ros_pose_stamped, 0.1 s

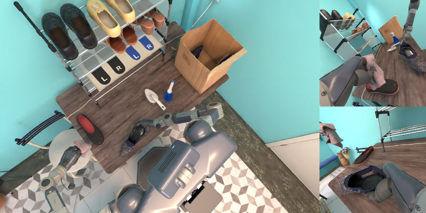R 348 -45 71, -10 80 -59, 99 15 4, 50, tips 16 17 125, 21 82 125, 3 82 125, -12 81 122, -28 77 109. L 461 297 245, 13 -42 -90, -34 83 -44, 0, tips 24 -70 111, 19 -84 126, 5 -35 119, -12 -61 122, -27 -64 110. Base. Camera 120 69 1467, 18 -24 -95, -69 -72 5
right_pose: {position: {x: 0.3480, y: -0.0450, z: 0.0709}, orientation: {x: -0.572, y: -0.683, z: -0.309, w: 0.332}}
right_gripper: {position: 0.0496}
right_thumb: {thumb_x: 0.0159, thumb_y: 0.0171, thumb_z: 0.1246}
right_index: {index_x: 0.0208, index_y: 0.0819, index_z: 0.1255}
right_middle: {middle_x: 0.0034, middle_y: 0.0816, middle_z: 0.1250}
right_ring: {ring_x: -0.0125, ring_y: 0.0813, ring_z: 0.1217}
right_little: {little_x: -0.0278, little_y: 0.0767, little_z: 0.1093}
left_pose: {position: {x: 0.4610, y: 0.2967, z: 0.2452}, orientation: {x: -0.183, y: 0.957, z: -0.225, w: 0.026}}
left_gripper: {position: 0.0000}
left_thumb: {thumb_x: 0.0236, thumb_y: -0.0699, thumb_z: 0.1106}
left_index: {index_x: 0.0187, index_y: -0.0840, index_z: 0.1260}
left_middle: {middle_x: 0.0051, middle_y: -0.0346, middle_z: 0.1187}
left_ring: {ring_x: -0.0122, ring_y: -0.0615, ring_z: 0.1216}
left_little: {little_x: -0.0274, little_y: -0.0640, little_z: 0.1095}
base: {forward: 0.0000, left: 0.0000, turn_left: 0.000}

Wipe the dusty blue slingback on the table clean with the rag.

right_pose: {position: {x: 0.3795, y: -0.0310, z: 0.0886}, orientation: {x: -0.547, y: -0.698, z: -0.349, w: 0.302}}
right_gripper: {position: 0.0347}
right_thumb: {thumb_x: 0.0197, thumb_y: 0.0646, thumb_z: 0.1055}
right_index: {index_x: 0.0206, index_y: 0.0515, index_z: 0.1184}
right_middle: {middle_x: 0.0039, middle_y: 0.0643, middle_z: 0.1210}
right_ring: {ring_x: -0.0124, ring_y: 0.0757, ring_z: 0.1210}
right_little: {little_x: -0.0278, little_y: 0.0738, little_z: 0.1093}
left_pose: {position: {x: 0.4594, y: 0.2553, z: 0.2234}, orientation: {x: -0.114, y: 0.974, z: -0.197, w: -0.014}}
left_thumb: {thumb_x: 0.0201, thumb_y: -0.0781, thumb_z: 0.1043}
left_index: {index_x: 0.0204, index_y: -0.0681, index_z: 0.1250}
left_middle: {middle_x: 0.0050, middle_y: -0.0349, middle_z: 0.1189}
left_ring: {ring_x: -0.0122, ring_y: -0.0619, ring_z: 0.1216}
